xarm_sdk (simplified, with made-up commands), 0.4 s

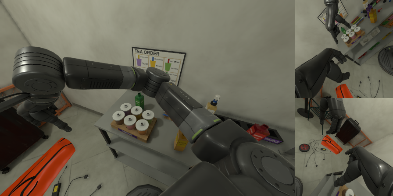R 388 139 380, 0 0 -100, 65 76 0, 72, tips 15 -12 123, 15 105 124, 6 44 74, -10 40 66, -22 40 59. L 350 314 379, 0 0 -100, -50 87 -1, 37, tips 15 -20 124, 24 -73 125, 7 -73 125, -10 -40 66, -22 -39 60. Base. Head -30 40. Camera 68 -39 663, 66 -38 -65, -50 -87 1
right.set_servo_cartesian([387.9, 138.9, 380.4, -180.0, 0.3, 139.7])
right.set_gripper_position(636)
right.move_thumb(14.7, -12.3, 122.7)
right.move_index(15.0, 105.1, 123.9)
right.move_middle(5.9, 43.9, 74.4)
right.move_ring(-9.9, 40.2, 66.2)
right.move_little(-21.6, 39.6, 59.3)
left.set_servo_cartesian([350.2, 314.3, 378.6, -179.7, 0.1, -149.9])
left.set_gripper_position(331)
left.move_thumb(14.6, -20.3, 124.1)
left.move_index(23.5, -72.7, 125.4)
left.move_middle(6.7, -72.7, 125.3)
left.move_ring(-9.7, -40.1, 65.9)
left.move_little(-21.6, -38.6, 59.8)
base.move(0.0, 0.0, 0.0)
head.move(-30.0, 40.0)

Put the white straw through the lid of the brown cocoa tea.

right.set_servo_cartesian([396.1, 88.3, 357.0, -178.5, 1.6, 131.2])
right.set_gripper_position(409)
right.move_thumb(14.8, 7.0, 124.4)
right.move_index(15.1, 89.8, 125.4)
right.move_middle(5.9, 43.8, 74.3)
right.move_ring(-10.0, 40.2, 65.8)
right.move_little(-21.4, 39.5, 59.0)
left.set_servo_cartesian([350.1, 314.6, 378.5, -179.7, 0.1, -149.9])
left.set_gripper_position(330)
left.move_thumb(14.5, -20.5, 124.0)
left.move_index(23.5, -72.6, 125.4)
left.move_ring(-9.8, -40.1, 65.5)
left.move_little(-21.4, -38.6, 59.9)
